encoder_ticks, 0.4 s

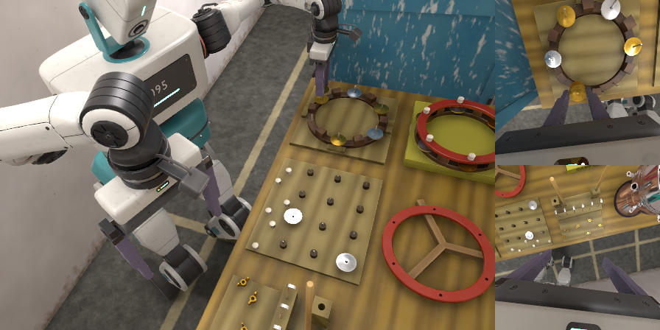R joints 140 29 -118 77 -49 101 -140, 470 -200 318, 0 0 -100, 0 -100 0, 128. L joints 112 111 -101 128 -90 102 -140, 252 464 71, 0 0 -100, 37 -93 0, 43. Torso joints 246. Base. Camera 782 -298 820, -50 41 -76, 72 69 -11
3637,2383,710,2920,1485,3193,461,128,3321,3308,903,3508,1026,3212,455,43,246,0,0,2048

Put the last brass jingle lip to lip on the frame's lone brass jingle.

3637,2383,710,2920,1485,3193,461,128,3298,3315,874,3511,999,3169,450,40,246,0,0,2048
